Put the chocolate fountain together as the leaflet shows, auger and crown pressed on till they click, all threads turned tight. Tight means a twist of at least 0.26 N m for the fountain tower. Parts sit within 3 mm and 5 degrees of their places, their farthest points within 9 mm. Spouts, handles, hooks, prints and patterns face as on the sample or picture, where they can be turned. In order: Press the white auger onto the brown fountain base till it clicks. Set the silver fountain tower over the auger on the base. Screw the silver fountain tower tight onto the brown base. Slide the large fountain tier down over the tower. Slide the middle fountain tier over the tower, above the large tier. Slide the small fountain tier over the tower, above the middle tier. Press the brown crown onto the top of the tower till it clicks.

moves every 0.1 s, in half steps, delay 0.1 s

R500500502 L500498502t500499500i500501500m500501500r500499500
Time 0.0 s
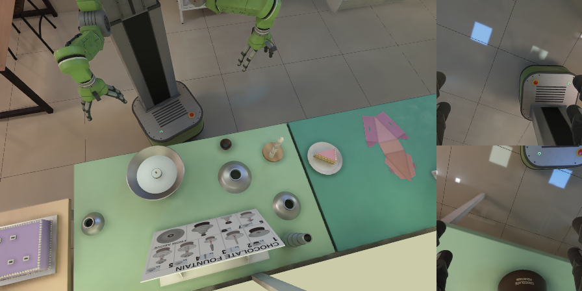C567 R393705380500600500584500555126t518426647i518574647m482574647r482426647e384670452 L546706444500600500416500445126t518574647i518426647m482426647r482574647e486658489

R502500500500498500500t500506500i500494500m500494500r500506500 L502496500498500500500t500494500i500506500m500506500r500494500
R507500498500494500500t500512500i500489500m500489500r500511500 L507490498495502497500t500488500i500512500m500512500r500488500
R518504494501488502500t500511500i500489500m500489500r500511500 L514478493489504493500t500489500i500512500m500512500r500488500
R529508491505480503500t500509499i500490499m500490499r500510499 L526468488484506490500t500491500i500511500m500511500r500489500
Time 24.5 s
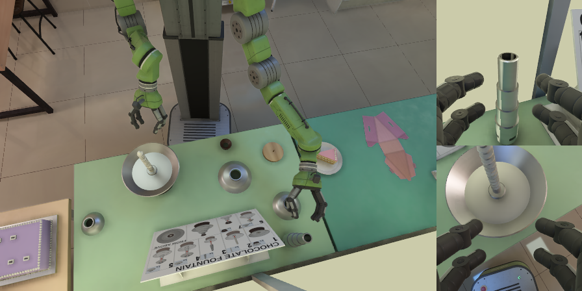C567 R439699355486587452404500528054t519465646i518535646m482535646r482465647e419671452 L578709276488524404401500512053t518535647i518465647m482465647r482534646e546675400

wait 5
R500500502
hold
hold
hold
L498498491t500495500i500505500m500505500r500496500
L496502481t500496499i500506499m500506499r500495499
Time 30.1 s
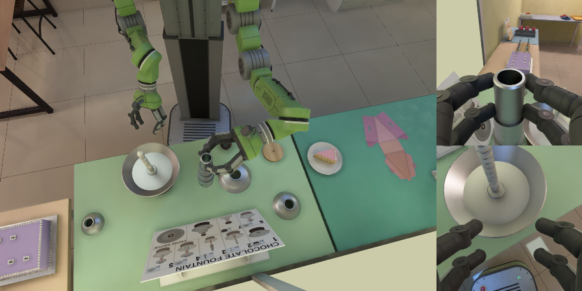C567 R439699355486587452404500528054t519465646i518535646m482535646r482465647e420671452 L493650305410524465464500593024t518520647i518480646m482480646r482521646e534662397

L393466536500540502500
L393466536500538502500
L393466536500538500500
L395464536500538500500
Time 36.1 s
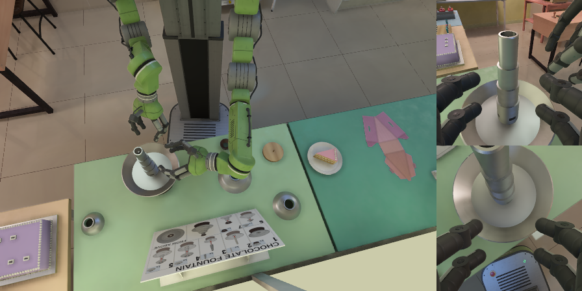C567 R443693344488594469407500537054t519465646i518535646m482535646r482465647e427667433 L464694320406531514515501599064t519541647i518460647m482460647r482540647e523666386

R500490459528514486500 L595552515500468492500e528540571
R483514461524508487500 L593550516500468490500m500498500r500502500e524536563
R472528452519504488500 L591550516500468490500e518528560
R469534447516500492500 L591552514500468490500e515522555
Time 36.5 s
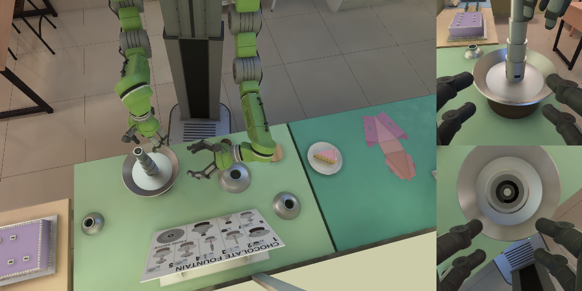C567 R443692334494599489411500545054t519465646i518535646m482535646r482465647e432658413 L484705322408537492492501600075t519545647i518455647m482455647r482545647e530674402

R471534448514500493500 L594552512502468492500e513518548
R479526460510500494500 L594550512502468492500e510516544
R486518474507500496500 L594550512502468490500e507514541
L591550514504468491500e504512534
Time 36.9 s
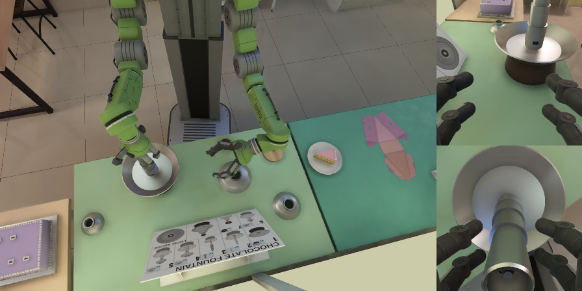C567 R438698325500600500411500546054t519465646i518535646m482535646r482465647e431656400 L504716324414543472469501595075t519546647i518455647m482454647r482546647e532678413

R498502501e499500496 L587548513504470491500e504512528
Re499498504 L575542512504474493500
L562534509504478493500
L542524504503484495500
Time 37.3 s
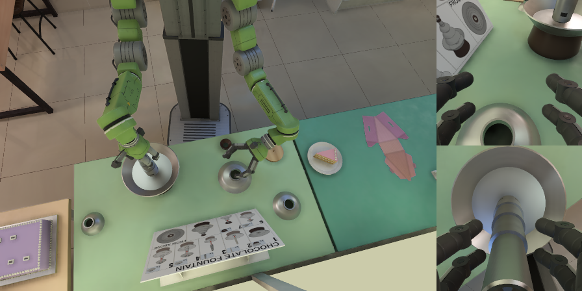C567 R438699324500600500411500545054t519465646i518535646m482535646r482465647e430656398 L521726326424548457451500587075t519546647i518455647m482454647r482546647e533681419

L526514502501490496500
L512506503
hold
hold
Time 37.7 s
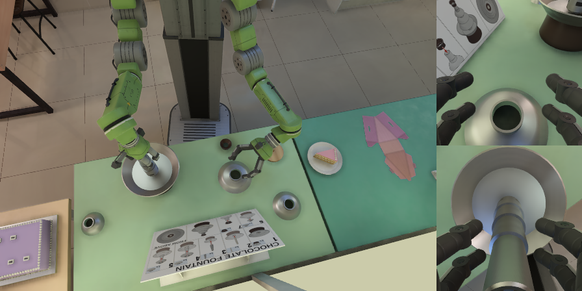C567 R438699324500600500411500545054t519465646i518535646m482535646r482465647e430656398 L527729326428550453445500584075t519546647i518455647m482454647r482546647e533681421

hold
R500498502500472500500t500502500i500498500m500497500r500503500
R500500502500444500500t500504500i500495500m500495500r500505500
R500498502500430500500t500504500m500495500r500505500
